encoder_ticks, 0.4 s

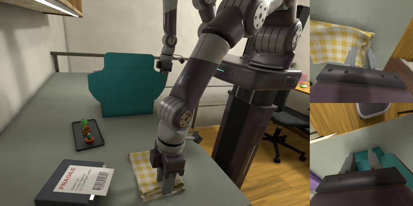R joints 4 25 27 134 -1 -10 1, 295 -204 149, 6 0 -100, 6 100 0, 40. L joints 19 47 59 43 -1 30 -19, 464 331 23, 0 1 -100, 1 100 1, 32. Torso joints 789. Base. Camera 624 631 413, -31 -86 -40, -95 30 9
2091,2337,2354,3575,2035,1931,2055,40,2266,2585,2720,2539,2037,2394,1835,32,789,0,0,2048

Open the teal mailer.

2092,2337,2354,3575,2035,1931,2055,40,2317,2618,2687,2517,2037,2415,1785,32,789,0,0,2048
